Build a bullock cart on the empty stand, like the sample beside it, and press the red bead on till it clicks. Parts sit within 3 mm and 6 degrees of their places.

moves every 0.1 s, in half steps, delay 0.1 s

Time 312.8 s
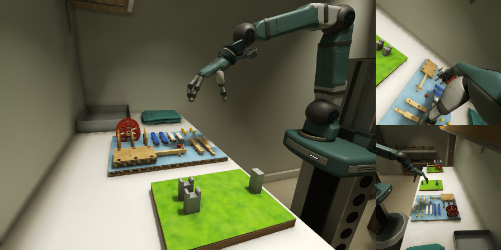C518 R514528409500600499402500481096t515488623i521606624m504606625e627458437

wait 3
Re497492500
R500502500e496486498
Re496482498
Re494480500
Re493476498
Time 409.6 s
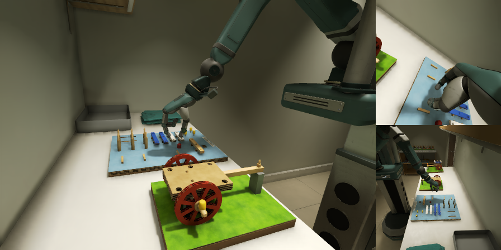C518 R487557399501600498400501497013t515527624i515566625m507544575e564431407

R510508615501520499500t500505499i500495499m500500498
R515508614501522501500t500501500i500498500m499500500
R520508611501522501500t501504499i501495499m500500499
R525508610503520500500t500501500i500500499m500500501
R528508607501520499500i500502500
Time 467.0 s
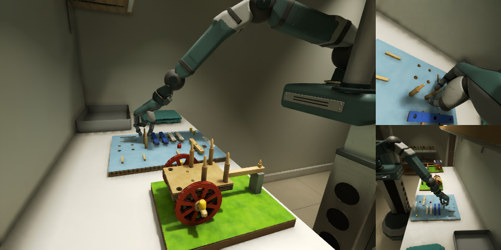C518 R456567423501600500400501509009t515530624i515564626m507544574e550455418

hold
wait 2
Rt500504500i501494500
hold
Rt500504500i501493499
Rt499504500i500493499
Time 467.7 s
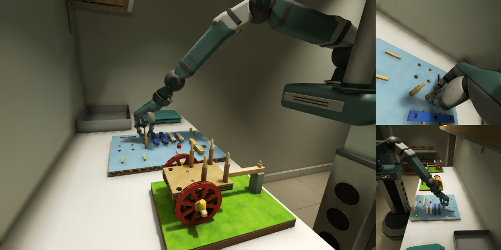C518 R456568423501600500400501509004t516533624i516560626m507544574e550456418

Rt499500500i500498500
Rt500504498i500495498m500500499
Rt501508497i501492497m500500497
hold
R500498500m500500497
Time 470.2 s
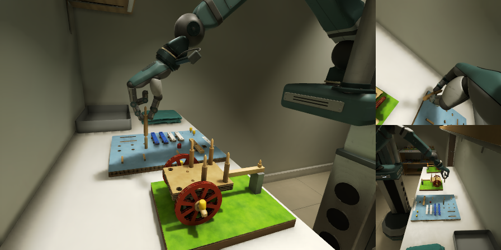C518 R471534363500600500404500473002t515534624i516557625m507545563e567430394

R556508398499482501500
R561510398500480500500
R564510401500480500500
R561512412500482500500t502507498
R553514430500486500500
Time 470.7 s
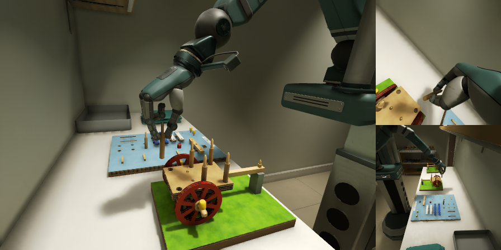C518 R485536337500600500410500456002t515534624i516557625m507545563e572429383

R539518451499490499500
R524522470
R511520485500498500500
R504514496
R501506499
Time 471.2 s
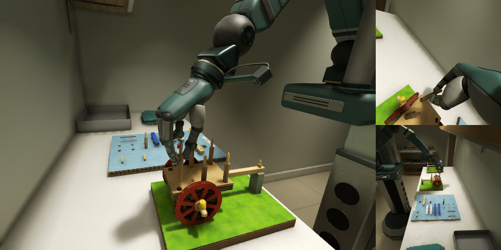C518 R494542326500600500414500449002t516534624i516557625m507545563e573431378

hold
R500498500500500500500
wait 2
R500500500
hold
R500502500
R500506503501500499500
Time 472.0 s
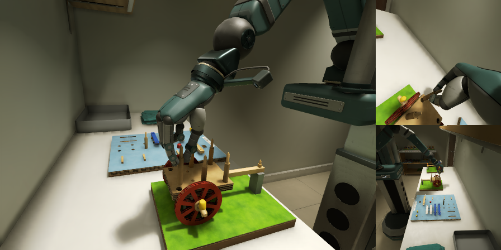C518 R494542326500600500414500449002t516534624i516557625m507545563e573431378

R500512503
R500516500
R500518500
R500518500
hold
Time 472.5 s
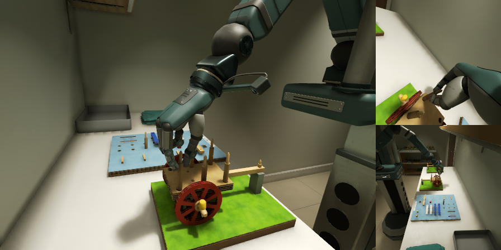C518 R494545326501600501414501449002t516534624i516557625m507545563e572433377

hold
hold
R501504501
R501508501
R501508501
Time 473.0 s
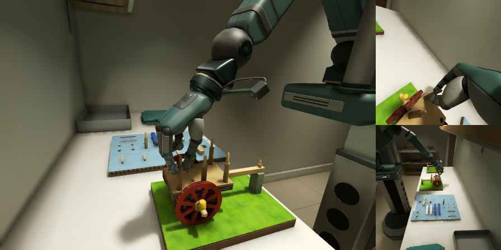C518 R494547326501600501414501449002t516534624i516557625m507545563e571434377

R503506500
hold
R500502500
hold
hold
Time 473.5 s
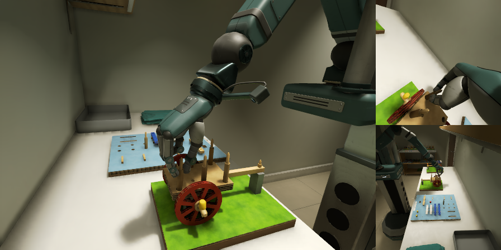C518 R494548326501600501414501449002t516534624i516557625m507545563e571434376

Rt501506499i501495499
Rt500502500i500498500
Rt500499500i500501500
Rt500497500i500503500
Rt500497499i500503499
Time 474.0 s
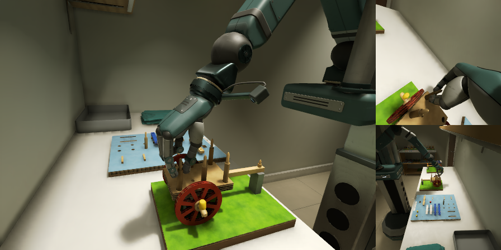C518 R494548326501600501414501449004t515533624i516558626m507545563e571434376

Rt500498500
Rt500499500i499503500m500500502
Ri499503500m500499506
R500498500m500499504
R500488503i500501500m499499506
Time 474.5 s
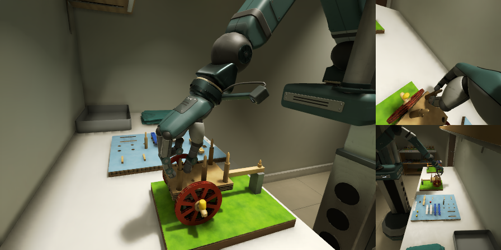C518 R494548326501600501414501449008t515530624i515562625m507544567e571434376

R495480507500502500500m499499505
R483480523500506500500m499500505
R468486542500510500500m500500502
R454496566500514500500m500500502
R445504582500518500500
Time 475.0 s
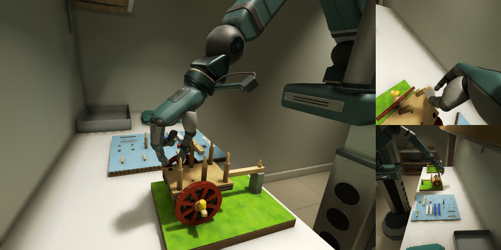C518 R489545333501600501412501453008t515530624i515563625m506543573e571433379

R443508592499518501500
R443510595500518503500
R449510598500518500500
R453508600500518500500
R456508603500518500500
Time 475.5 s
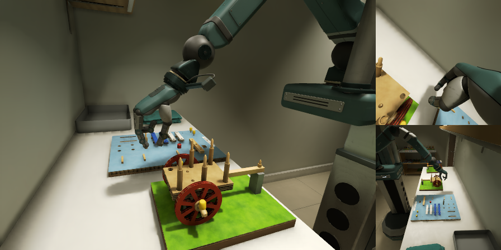C518 R475547356501600500405501469008t515530624i515563625m506543574e564435388

R458510603500518500500
R463510604500518500500
R465508605500518503500
R470508606500518503500
R472508606500518500500
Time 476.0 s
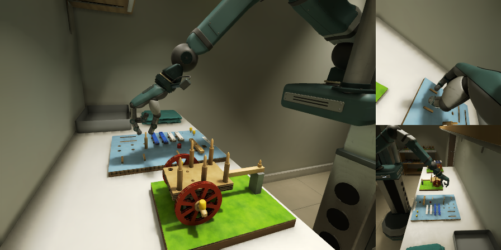C518 R465549383500600500401500485008t515530624i515563625m506543574e559438399

R477508608500518500500
R482510605500518500500
R487512593500516500500
R491516573500512500500
R495518545501506501500
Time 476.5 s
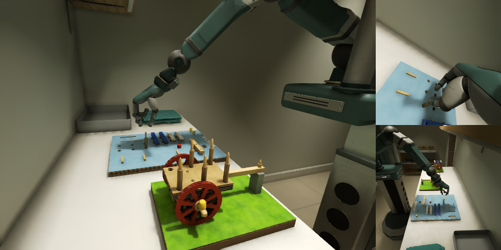C518 R460553409501600500400501502008t515530624i515563625m506543574e556443412

R499520523501502501500
R501516510
R500510506
hold
hold
